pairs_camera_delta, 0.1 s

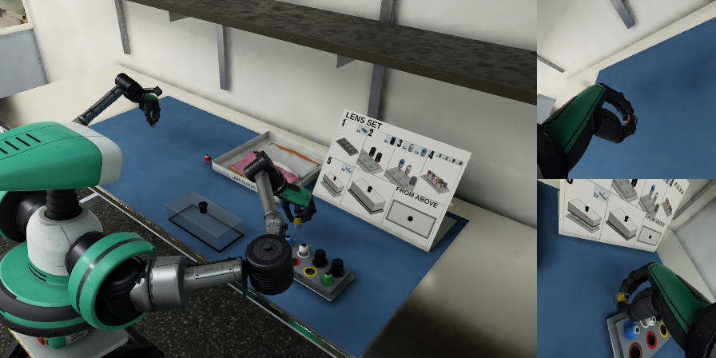R 84 111 1332, 4 82 57, 99 -11 10, 17, tips 15 30 124, 24 62 125, 6 63 125, -10 42 56, -22 42 51. L -441 -225 1760, 1 81 59, -23 58 -78, 16, tips 15 -30 124, 24 -60 125, 6 -63 125, -10 -43 56, -22 -42 51. Base. Camera 906, 0 -83 -55

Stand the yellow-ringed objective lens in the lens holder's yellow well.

R: position x=+0 y=-15 z=-21 rotation rx=-0.5 ry=+2.2 rz=+1.2 grip=-15 thumb thumb_x=+1 thumb_y=+11 thumb_z=-3 index index_x=-1 index_y=-5 index_z=-1 middle middle_x=+0 middle_y=-6 middle_z=-2 ring ring_x=+0 ring_y=+0 ring_z=+0 little little_x=+0 little_y=+0 little_z=+0 | L: position x=+0 y=+0 z=+0 grip=-15 thumb thumb_x=+1 thumb_y=-11 thumb_z=-3 index index_x=-1 index_y=+7 index_z=-2 middle middle_x=+0 middle_y=+4 middle_z=-1 ring ring_x=+0 ring_y=+0 ring_z=+0 little little_x=+1 little_y=+1 little_z=+1 | base forward=+0 left=+0 turn_left=+0.0
